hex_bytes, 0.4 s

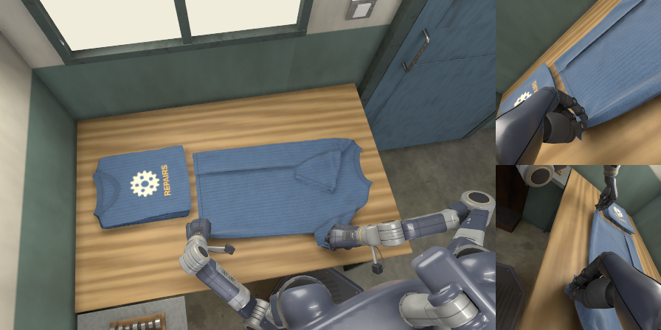R 321 1248 224, -1 100 0, -99 -1 13, 0, tips 14 40 126, 21 52 126, 3 53 125, -13 47 122, -28 49 109. L -128 1262 265, 0 100 0, 7 0 -100, 0, tips 17 -46 124, 26 -56 125, 4 -52 125, -12 -50 122, -28 -51 109. Base. Camera 1314, 1 92 39, 100 -2 0

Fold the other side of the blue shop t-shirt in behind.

6C385D6397997F77D2FFB8008008008008008008008008008008008008008008007FD75C7537F980383CFEE800800800800800800800800800800800800800800800800800800
